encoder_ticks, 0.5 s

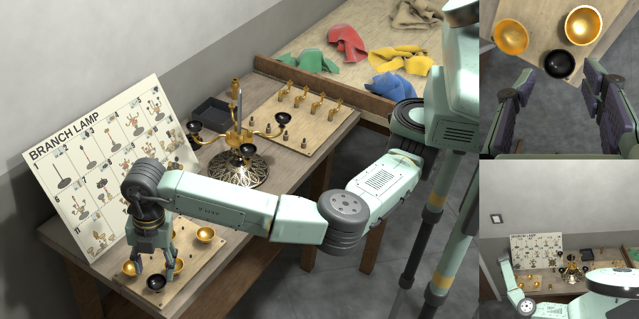R joints -71 99 85 70 83 97 82, 733 363 81, 1 0 -100, -99 -16 -1, 55. Torso joints 610. Base. Camera 405 1016 981, 17 -75 -64, -97 -24 2
1240,3174,3021,2842,2995,3149,2976,55,610,0,0,2048

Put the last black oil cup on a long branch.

1238,3151,3038,2852,3009,3130,2977,55,610,0,0,2048
